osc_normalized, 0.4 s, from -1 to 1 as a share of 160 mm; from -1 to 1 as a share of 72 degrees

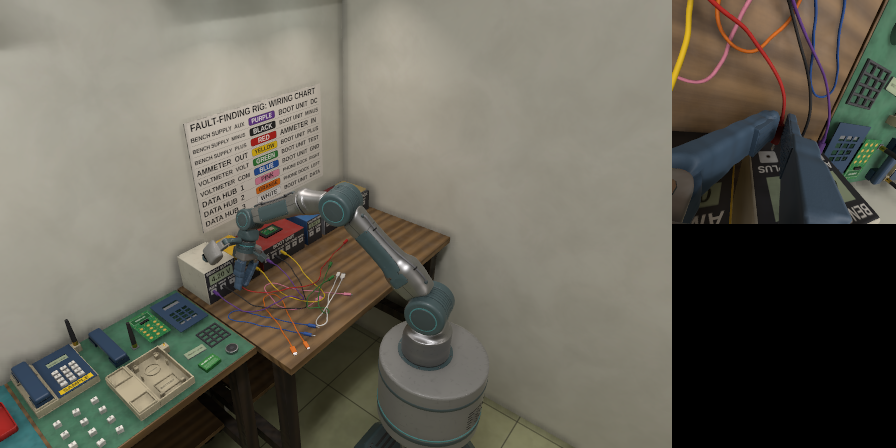R 667 215 55, 0 34 -94, 1 94 34, 8. Base. Camera -455 1008 1087, 56 -66 -51, -77 -64 -1

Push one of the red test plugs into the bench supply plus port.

[0.003, -0.007, -0.002, 0.000, 0.000, 0.000, 0.82, 0.000, 0.000, 0.000]
